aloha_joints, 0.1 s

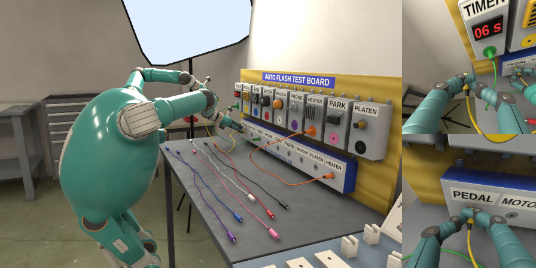R joints 127 -1 -106 54 -126 61 2, 652 214 81, 85 6 -52, 14 -98 12, 0, tips 0 -10 144, 12 -5 142, -12 15 147. L joints 147 105 -116 127 -125 59 -41, 564 366 242, 83 14 -54, -7 -93 -35, 0, tips 0 7 142, 12 4 143, -12 -15 146. Torso joints 421. Base. Camera -29 -1179 462, 30 92 -25, 95 -31 -2
[2.573, 1.824, -2.030, 2.220, -2.186, 1.038, -0.716, 0.00, 0.000, 0.007, 0.142, 0.012, 0.004, 0.143, -0.012, -0.015, 0.146, 2.208, -0.015, -1.847, 0.934, -2.207, 1.064, 0.040, 0.00, 0.000, -0.010, 0.144, 0.012, -0.005, 0.142, -0.012, 0.015, 0.147, 0.421, 0.000, 0.000, 0.000]

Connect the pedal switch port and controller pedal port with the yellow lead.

[2.574, 1.823, -2.030, 2.219, -2.186, 1.038, -0.717, 0.00, 0.000, -0.018, 0.127, 0.012, 0.020, 0.133, -0.012, 0.011, 0.134, 2.209, -0.011, -1.849, 0.943, -2.212, 1.066, 0.047, 0.02, 0.000, -0.013, 0.144, 0.012, -0.001, 0.142, -0.012, 0.018, 0.147, 0.421, 0.000, 0.000, 0.000]
